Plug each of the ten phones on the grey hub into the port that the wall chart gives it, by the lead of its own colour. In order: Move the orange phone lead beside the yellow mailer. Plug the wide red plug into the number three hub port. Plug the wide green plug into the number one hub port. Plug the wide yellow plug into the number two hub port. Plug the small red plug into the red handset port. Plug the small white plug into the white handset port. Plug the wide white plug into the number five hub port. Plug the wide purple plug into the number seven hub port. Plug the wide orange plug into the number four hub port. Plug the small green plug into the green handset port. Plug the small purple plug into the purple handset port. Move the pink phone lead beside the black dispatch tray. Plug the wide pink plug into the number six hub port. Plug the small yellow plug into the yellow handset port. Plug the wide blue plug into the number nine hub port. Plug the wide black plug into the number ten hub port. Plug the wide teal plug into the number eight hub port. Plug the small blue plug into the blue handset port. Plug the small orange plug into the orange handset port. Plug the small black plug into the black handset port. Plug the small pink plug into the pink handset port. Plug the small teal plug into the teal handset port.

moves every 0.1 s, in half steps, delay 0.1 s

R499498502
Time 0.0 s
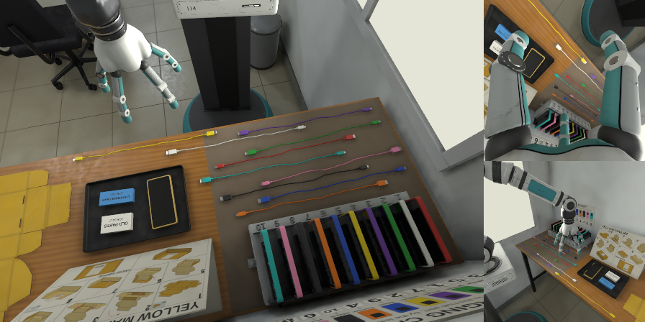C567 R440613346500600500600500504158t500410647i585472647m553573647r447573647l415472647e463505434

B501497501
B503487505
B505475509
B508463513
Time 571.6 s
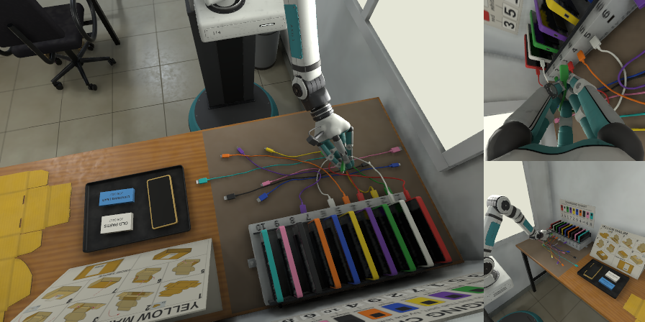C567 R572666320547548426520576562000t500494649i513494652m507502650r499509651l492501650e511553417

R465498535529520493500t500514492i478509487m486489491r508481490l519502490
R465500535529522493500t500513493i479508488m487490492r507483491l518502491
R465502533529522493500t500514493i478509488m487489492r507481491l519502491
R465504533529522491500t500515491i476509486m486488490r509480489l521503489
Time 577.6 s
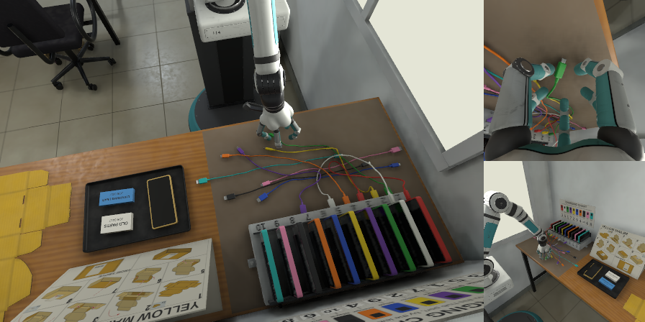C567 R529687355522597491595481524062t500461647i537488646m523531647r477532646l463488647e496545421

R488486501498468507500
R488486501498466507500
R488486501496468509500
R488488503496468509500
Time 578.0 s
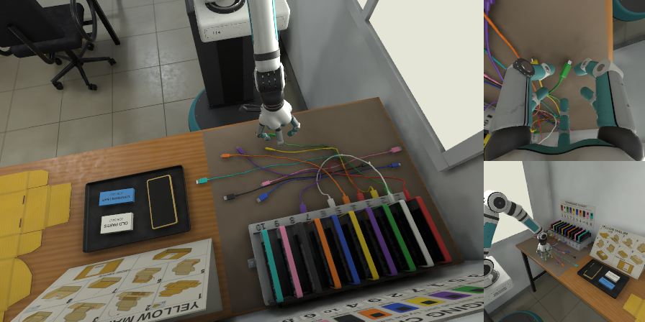C567 R526684355518598494587487548062t500461647i537488646m523531647r477532646l463488647e495544422

R490488502496468507500
R488486501498468507500
R488486501498468509500
R490488500498470509500
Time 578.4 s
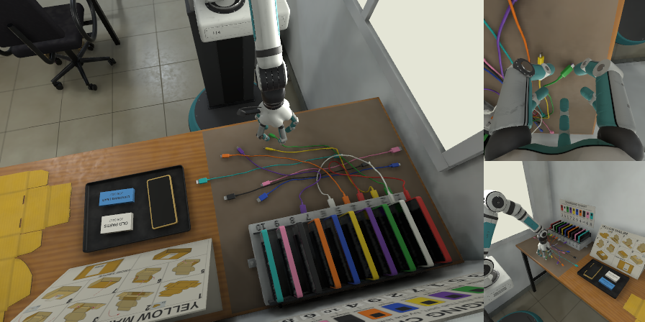C567 R524681355513599495573494568062t500461647i537488646m523531647r477532646l463488647e495543424

R494492501497482505500
hold
hold
hold
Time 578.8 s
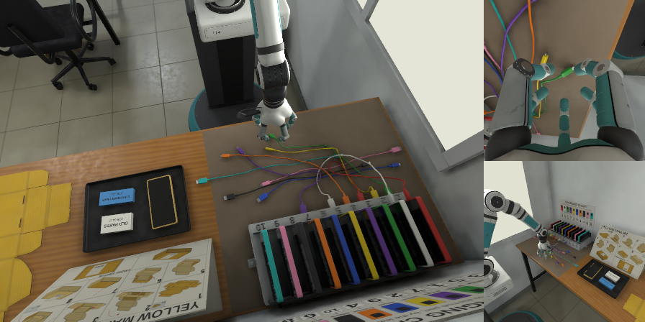C567 R523680355511599495565497576062t500461647i537488646m523531647r477532646l463488647e495543424

hold
R501504498500512500500
R503510495502526500500
R506512492501534498500
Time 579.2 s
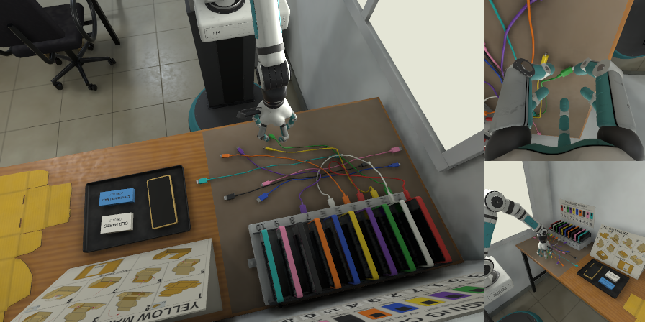C567 R524681355510599494570497571062t500461647i537488646m523531647r477532646l463488647e495544423

R506512492500536498500
R506514492500536500500
R506514492500534500500
R505510495500528500500
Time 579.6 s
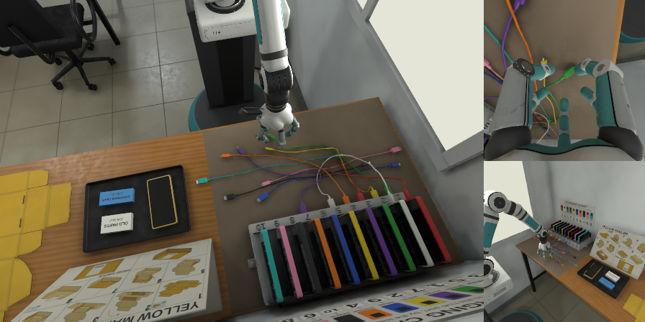C567 R525684353509599493585496553062t500461647i537488646m523531647r477532646l463488647e497545421

R503508497500520498500
R500512498498510499500
R498518500
R499520502500500500500
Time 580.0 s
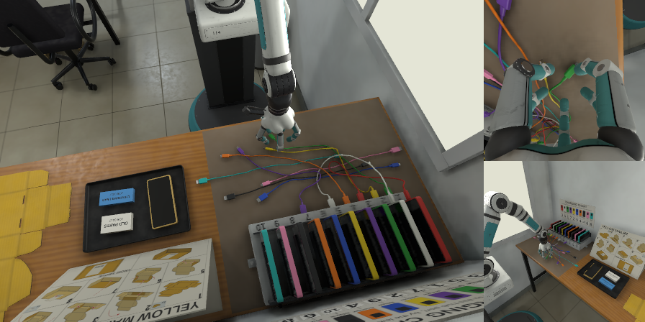C567 R526687351509599491592496539062t500461647i537488646m523531647r477532646l463488647e498547419

R499516502
R498510500
Ri501500502
Ri502499503
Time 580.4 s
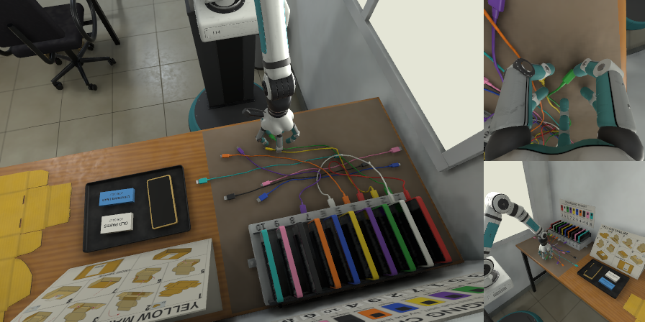C567 R526689352508599491592496539062t500461647i536489645m523531647r477532646l463488647e499548418

hold
Rt500503499m499499500r501499500l502501499
R500508498500502500500t500506500i499500502m497496500r503497500l505502500
R500510498i498500501
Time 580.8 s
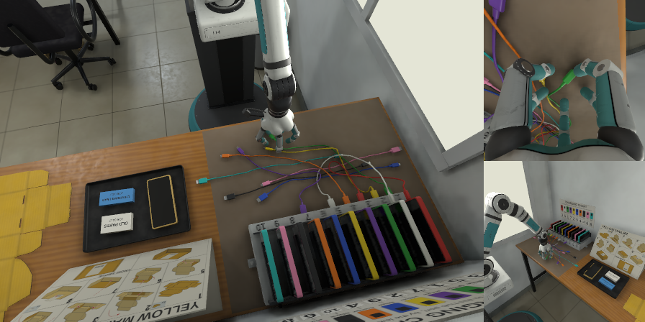C567 R526689352507599492592497538059t500464646i535489645m522530647r478531646l465489646e499548417

R500510498502504500500t500505500i502499501m497496500r502497500l504501500
R500510498502504500500t500505500m497496500r502496500l505501500
R500510498502504500500t500506500m497496500r502496500l505502500
R498508499502504500500t500505500i503498502m497496500r502497500l505502500
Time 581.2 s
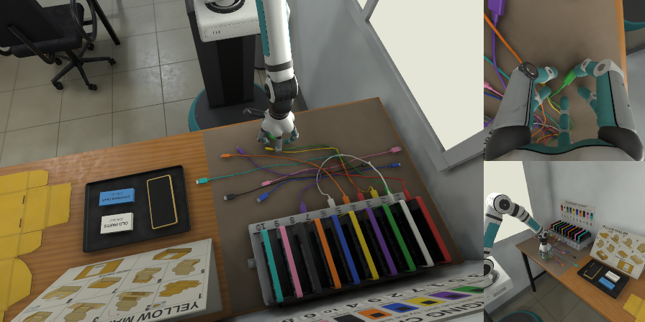C567 R526690351505600495594497535047t500470647i535489644m519525647r480527646l470490647e500549416

R498508499500504502500t500505500i504498502m497496500r503497500l505502500
R500508498500504502500t500505500m497496500r503497500l505502500
R500508500502504500500t500505500m497496500r503497500l505501500
R498508500502504500500t500505500m497496500r502496500l505501500
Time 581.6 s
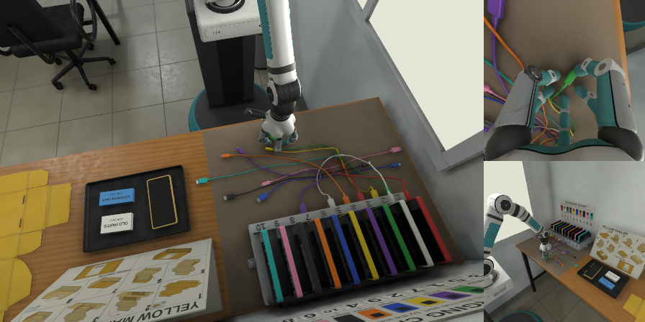C567 R526690351503600497595498532036t500477647i537488644m516521647r483523646l476492647e500550415

R496508499502504501500t500505500i504499502m497496500r502496500l505502500
R498508499500504502500t500505500m497496500r502496500l505502500
R498506500t500505500m497496500r503496500l505502500
R499504502500500498500t500505500m497496500l505502500
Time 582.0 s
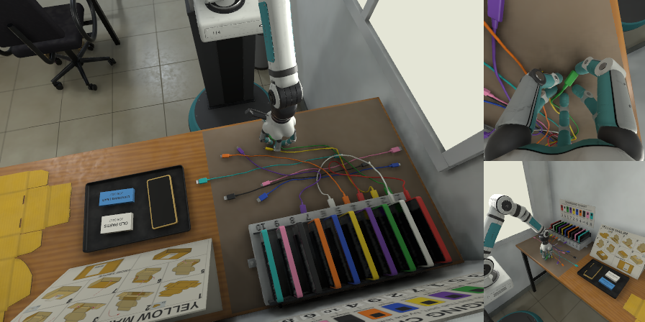C567 R526690350501600498596500529025t500482647i539487646m513516647r486519646l481494647e501551414

Rt500505500m497496500r503496500l506502500
Rt500505500m497496500r503496500l506502500
Rt500505500m497496500l506502500
Rt500505500m497496500r503496500l506502500
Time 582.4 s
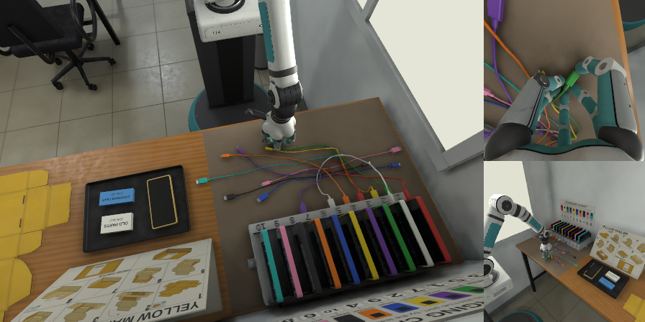C567 R526690350501600498596499529015t500488647i540487646m509512647r489515647l487496647e501551414

R497506505t500505500m496496500r503496500l506502500
Rt500506500m496496500r503496500l507502500
Rt500506499m496495499r503496500l508502501
Rt500507499m496494501r503496500l509502500
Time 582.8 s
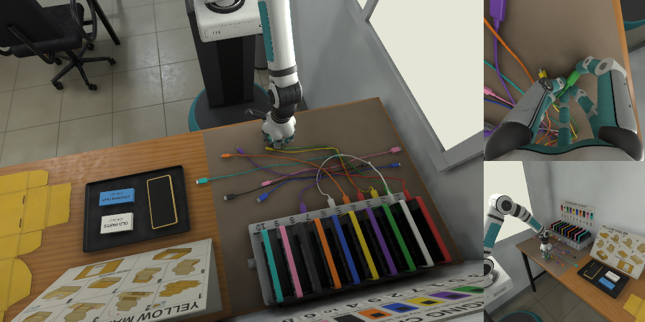C567 R526690350501600497596499529006t500492649i541487646m506508647r491512647l491498649e501551415

Rt500509498m496494501r504495499l509502498
Rt500509498m495494500r504494499l509502497
R499510506m495494498r505492500
Rr506491500
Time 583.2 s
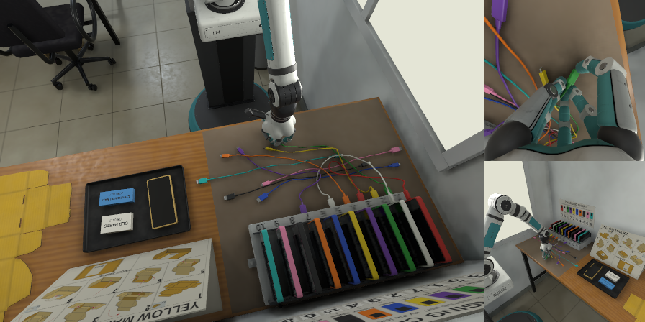C567 R525690350501600497596500529003t500492651i541487646m505505650r493511650l492498651e501551415

R499508504r507490498
Rr507490496
R497506505t500510496i498501500m495497498r505493496l509502496
R497496505508500506500t500514493i493502498m492493495r508488493l514504493
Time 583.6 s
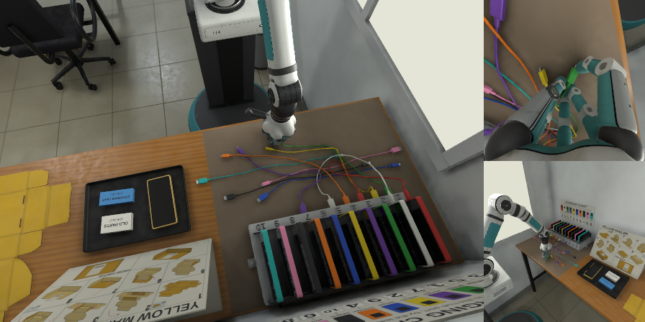C567 R526689350502600498596499529001t500491651i541487646m506503650r495508651l491497652e501551415

R499484502515500511500t500517491i488504497m488489491r511484489l520506490
R500474500517500512500t500518491i488504497m487487491r512482489l521506489
R500470500517500512500
R500470500517500510500r511482489l521505489
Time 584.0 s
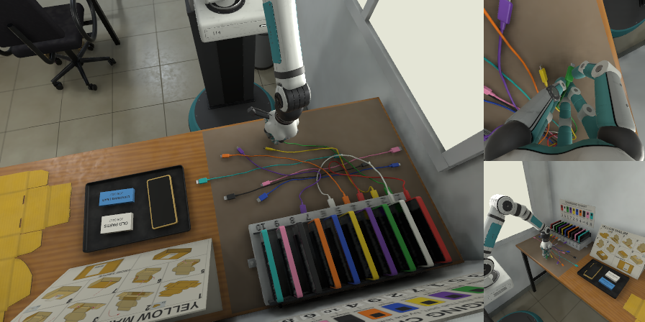C567 R526685351493599510596504529000t500493650i529491644m506502650r497509651l492499651e502553413

R500472498515500511500r511481489
R498482500510500508500m487488491
R498494500t500515493i503499501m489491493r507484492l517503492
Rt500512494i506498502m491495495r505487494l513502494
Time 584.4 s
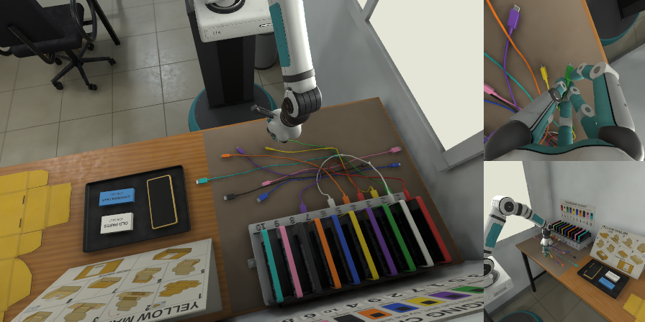C567 R526681350488598517595507529000t500493650i528491643m506501650r498509651l492499651e503554412

hold
Rm491495496
Rt500513494
R499500502
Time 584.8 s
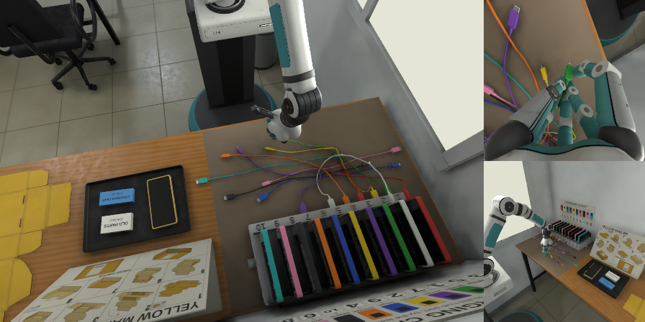C567 R526682350488598517595507529000t500492651i533489645m506501649r498509651l492499651e504554412

hold
R499500502
hold
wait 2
R499508502492500494500
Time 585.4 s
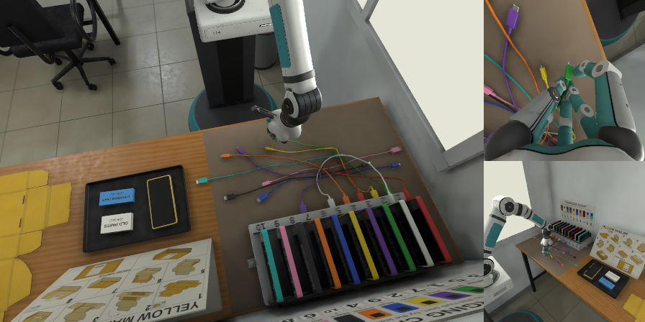C567 R526682351488598517595506529000t500492651i533489645m506501649r498509651l492499651e504554412

R497518503485500487500
R495520503480500486500l514503494
R497518503480500486500t500515493i499500499m490493495r506486493l516503493
R497520503480500486500t500514494m491495496r505487494l514503494
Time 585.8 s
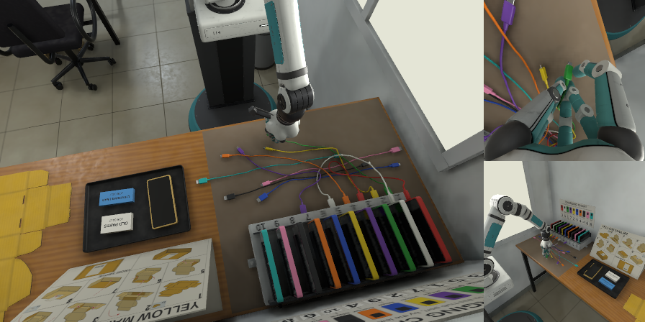C567 R526686351496600506596502529000t500492651i533489645m506501649r498509651l491499651e501551415

R496520501481500488500t500513494i501500500
R497512503488500493500t500513494i501500500m490494495
Ri500500501l515502493
Ri499500500r506486493
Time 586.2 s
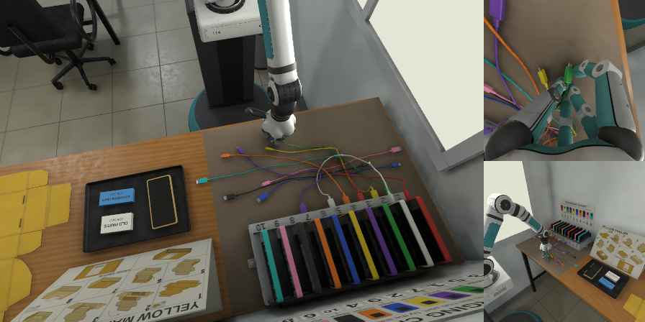C567 R526689350503600496596499529000t500493651i533489645m507502650r498509651l491499651e500550416

Rt500514494
Rt500513494m491493495
Rt500503498i501500500m497501499r500494498l506500497
Rt500486500i503499501m508517501r488510499l486493499
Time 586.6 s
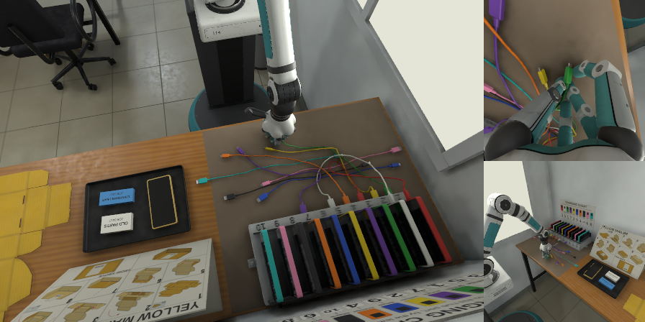C567 R526689350503600495596499529000t500493651i533489645m507501650r498509651l491499651e500550416

Rt500472497i504499501m515527498r481520496l474490496
Rt500472497i503499502m515527499r481521497l474490497
Rt500478497m512521497r486518497l479493497
Rt500491497
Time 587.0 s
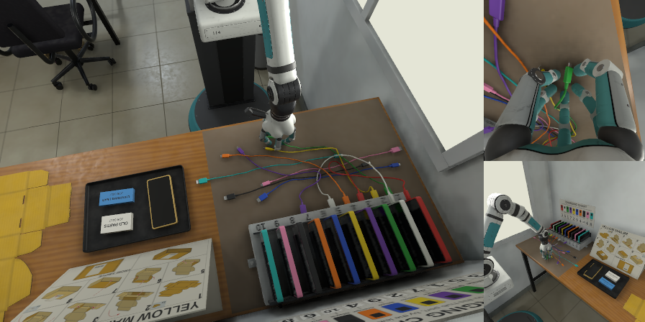C567 R526689351503600495596499529047t500467648i536488646m518524648r482525648l470491648e500550416

hold
Rt500499499
hold
hold
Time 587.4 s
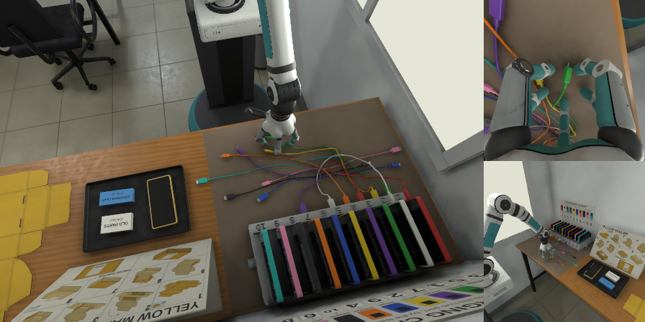C567 R526689351503600495596499529061t500461646i537488647m522531647r477531647l463488647e500550416

hold
hold
hold
hold
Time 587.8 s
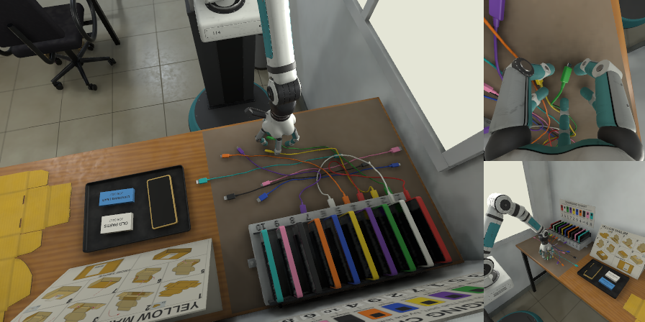C567 R526689351503600495596499529062t500461646i537488647m522532647r477531647l463488647e500550416

hold
R498496500
R498494500
R498492500
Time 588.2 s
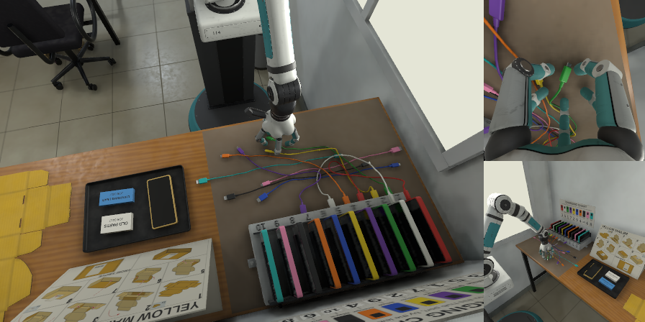C567 R526689350503600495596499529062t500461646i537488647m522532647r477531647l463488647e500550416

R499488502
R497484503500500498500
R491480506497494497500
R487478507497488497500
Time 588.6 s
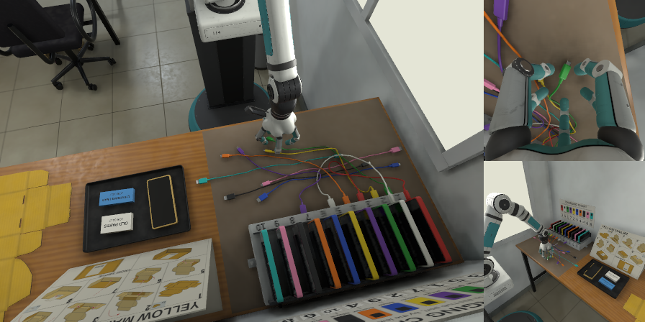C567 R526687351503600495596498529062t500461646i537488647m522532647r477531647l463488647e500549417

R485478508495486497500
R484480510495486497500
R484478510495486495500
R484480510497486495500
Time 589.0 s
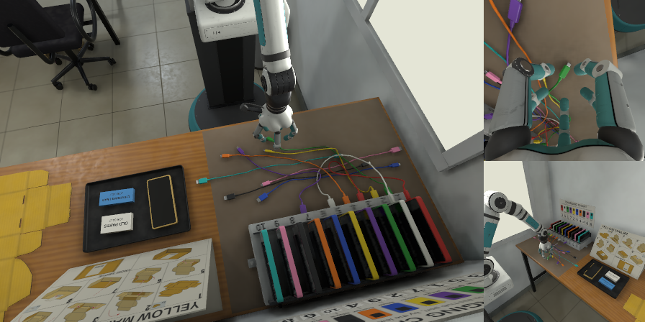C567 R523682352507599492592497540062t500461646i537488647m522532647r477531647l463488647e496544423

R489488507
hold
R498498500
hold
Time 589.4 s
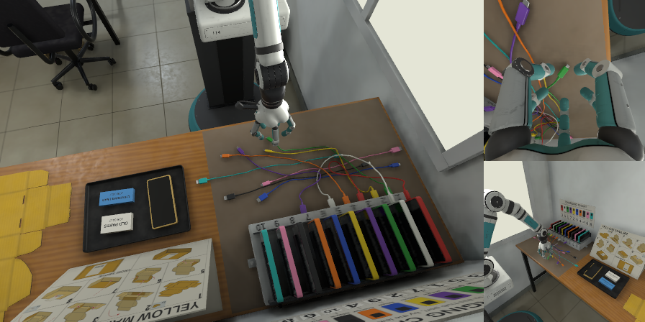C567 R521680353509599491590496544062t500461646i537488647m522532647r477531647l463488647e495543424

hold
hold
hold
R505510486498504500500
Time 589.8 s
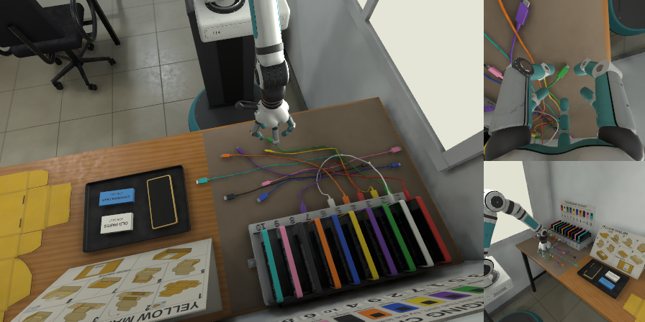C567 R521680353509599492590496544062t500461646i537488647m522532647r477531647l463488647e495543424

R512522474498510500500
R514524474500510500500
R510518481500506500500
R504516493
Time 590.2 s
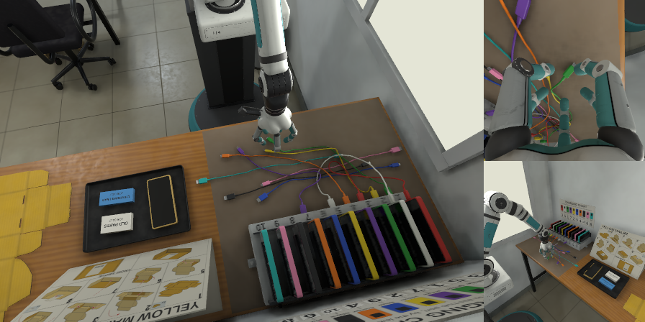C567 R524684349508599491592496539062t500461646i537488647m522532647r477531647l463488647e497546420

R500520500
R498520500
R496516501
R498512500
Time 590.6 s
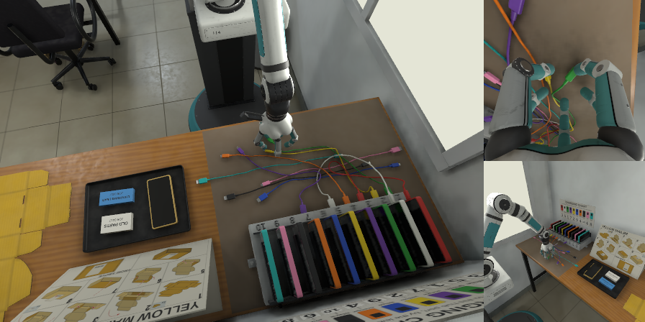C567 R524688348508599491592496538062t500461646i536489646m522532647r477531647l463488647e498549416

Ri502499501
R500508500
R500508500498502499500i503498502
Ri503498503
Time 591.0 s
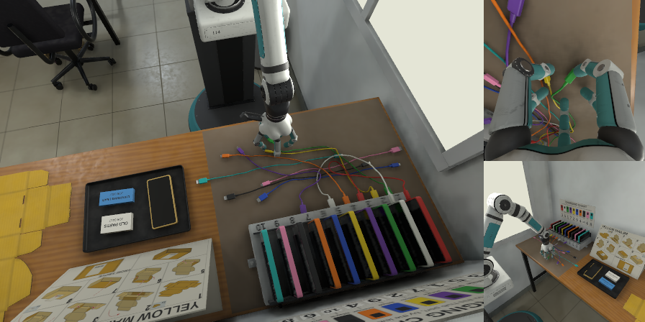C567 R524689348507599491592497538062t500461646i535489645m522532647r477531647l463488647e498549416

Ri504498503
Rt500501500i503498503m499498500r502498500l503500500
R500508500500498500500t500504500i499500502m498496500r504495499l506501499
R500508500502498501500l506502500
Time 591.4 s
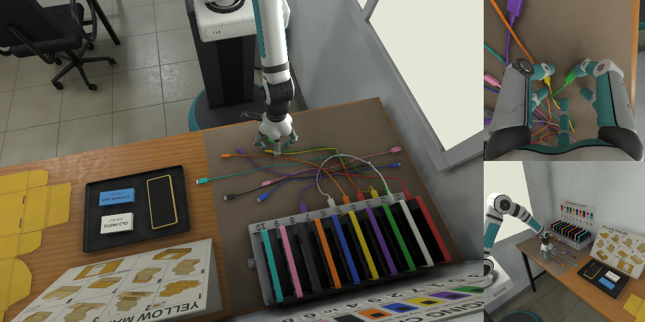C567 R524689348506599492593497538059t500462646i535489645m522530647r479530647l465488647e499550416

R500510498502500501500t500504500i498500502m497496500r503495500l505502500
R500510498502500501500t500504500m497496500r503496500l504502500
R500510498502500501500t500504500i498500502m497496500r502496500l505502500
R501510498502500501500t500504500m497496500r503496500l505502500
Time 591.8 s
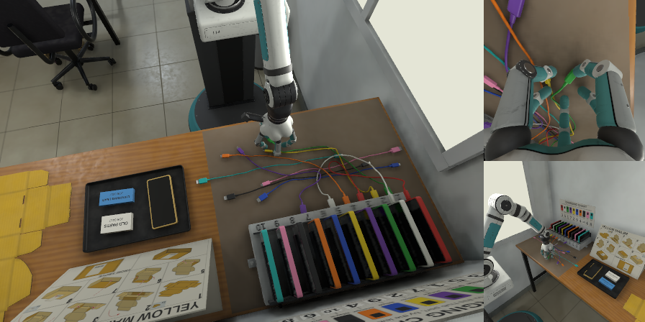C567 R524689348503600496593499538047t500467646i534489645m519526647r482525647l471491647e499551414

R501510498500500502500t500504500m497496500r503496500l505501500
R500510500500500502500t500504500i498500501m497496500r503496500l505501500
R500512498502500501500t500504500m497496500r503496500l505501500
R500512498502500501500t500504500i498500501m497496500r503496500l505502500
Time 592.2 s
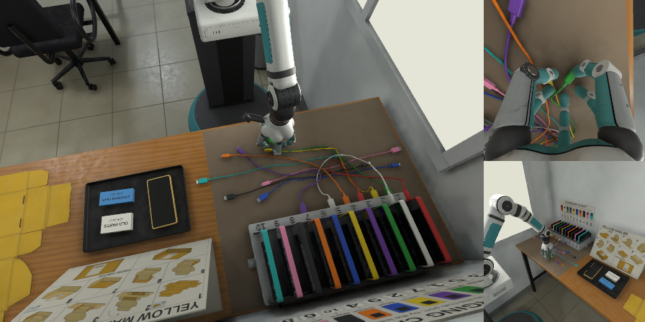C567 R524690348500600499593500538037t500472646i534489645m515521647r485520647l476492647e500552413

R500512500502500501500t500504501m497496500r503496500l505502500
R500512500502500501500t500504501i501499502m497496500r503496500l501500500
Rt500505500i502499502m497496500r503496500
R500510500t500506500m497496500r503496500
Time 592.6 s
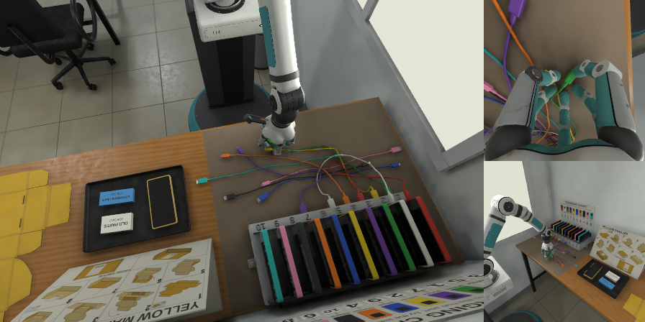C567 R524690347498600501593501538028t500476647i534489645m513517647r488516647l479493647e501553412

Rt500506500i502499502m497496500r503495500
Rt500505500i502499501m497495500r503495500
Rt500506500m497495500r503495500
Rt500506500m496495500r504495500
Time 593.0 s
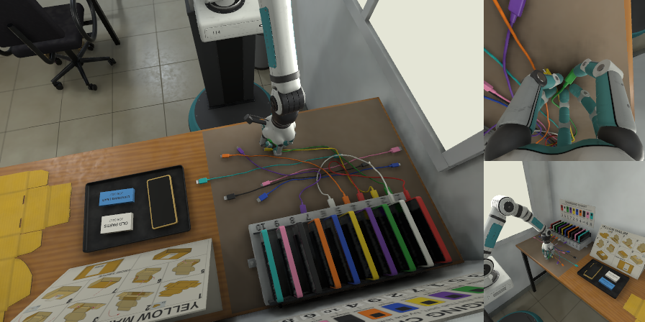C567 R525690347498600501593501538014t500484647i536489645m509512647r492511647l479493647e501553412

Rt500506500i503499502m496495500r504495500l499500500
Rt500506499m496495499r504494500
Rt500506499m495494501r505494501
Rt500506499m494494501r506494500
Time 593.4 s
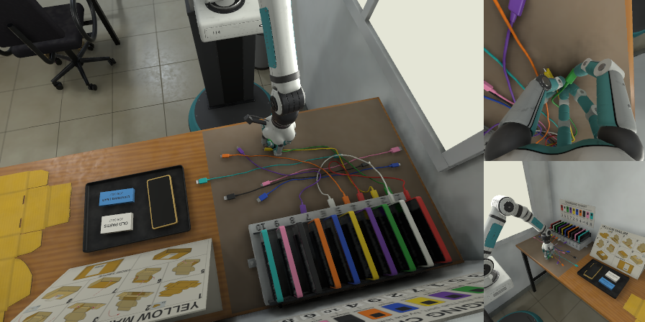C567 R525690347498600501593501538003t500490647i536488645m507508649r495506649l478493646e501553412

Rt500501499m493493499r505495499
Ri502499501m493494498r505496498
Rt500505498i497501500m495496497l503501499
R494508501t500509496i492502498m492492494r509493494l507502497
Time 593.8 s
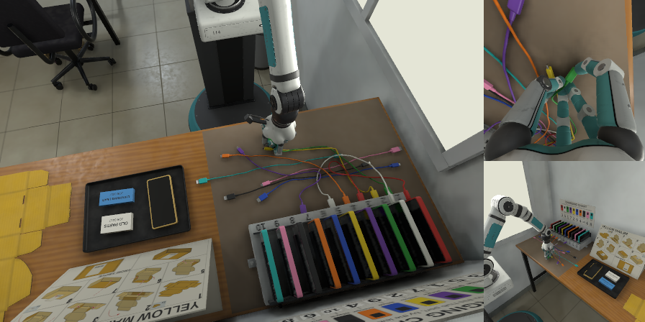C567 R525690347499600501593501538000t500489648i538487647m505504650r494503650l478493647e501553412

Rt500513494i488504496m489488490r512489491l511504494
Rt500512493i487504496m489488490r513489491l511504494
R497502503m489489491
R499494502502500501500l508503496
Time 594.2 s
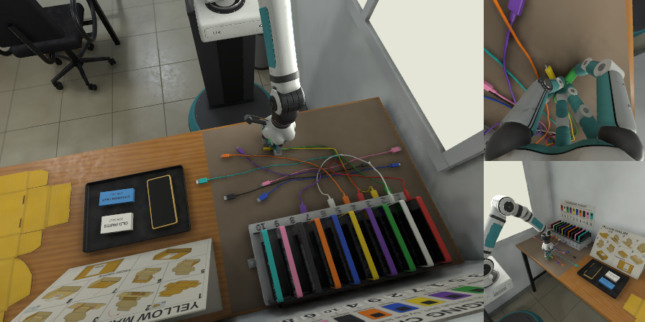C567 R525690347498600501593501537000t500490648i537489645m504501649r494499648l483494644e501553412

R498484500508500506500
R500474500511500510500
R500470500513500511500
R500472500513498511500
